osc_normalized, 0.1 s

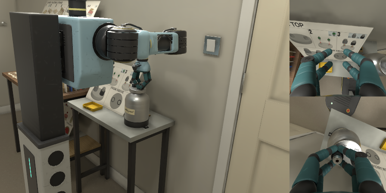R 446 77 222, 0 0 -100, -35 93 0, 0, tips 19 -7 129, 19 7 130, -19 5 130, -19 -7 130. L 456 345 316, 53 5 -85, 9 -100 0, 26, tips 19 21 131, 19 -21 131, -19 -21 131, -19 21 131. Base. Camera -413 -844 588, 66 68 -32, 73 -68 4

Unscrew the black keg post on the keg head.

[0.000, 0.000, 0.000, -0.001, 0.002, 0.327, 1.00, 0.000, 0.000, 0.000, 0.000, 0.000, 0.000, 0.000, 0.000, 0.000, 0.000, 0.000, 0.000, 0.000, 0.000, 0.000, 0.000, 0.000, 0.000, 0.54, 0.000, 0.000, 0.000, 0.000, 0.000, 0.000, 0.000, 0.000, 0.000, 0.000, 0.000, 0.000, 0.000, 0.000, 0.000]
